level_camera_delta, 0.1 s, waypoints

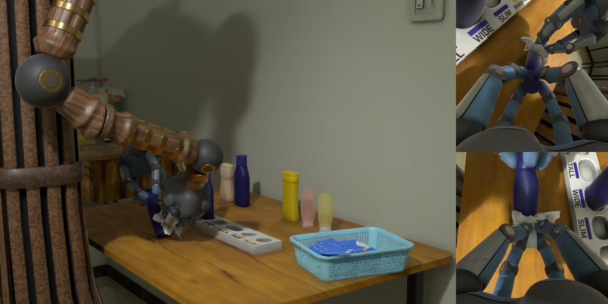R -153 438 1668, -35 70 62, 86 51 -9, 0, tips 0 -9 181, 13 3 182, 2 10 180, -11 -3 180. L -216 395 1768, 38 63 -68, 47 -76 -45, 24, tips 0 20 178, 20 -3 180, -3 -24 178, -24 1 178. Camera 495, 0 15 99, 100 1 0

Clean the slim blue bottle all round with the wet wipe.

R501510500501500500500t500531478i457497467m498461470r539503470 L501500499496494506485t500477485i461503472m503535476r536499476
